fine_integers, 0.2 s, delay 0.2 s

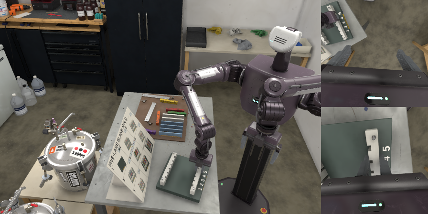R 477 -130 54, -3 -1 -100, -34 94 0, 21. L 511 123 404, 0 0 -100, 0 100 0, 110. Base. Camera 1259 277 1162, -59 -51 -62, -65 76 -1
47680,-13037,5353,5309,-30694,92,2142,51142,12340,40360,-4,-31403,-19,11000,0,0,0

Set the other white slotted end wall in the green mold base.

47692,-13070,5009,5312,-30718,75,42,51138,12327,40358,-2,-31411,-12,11000,-10,-10,3
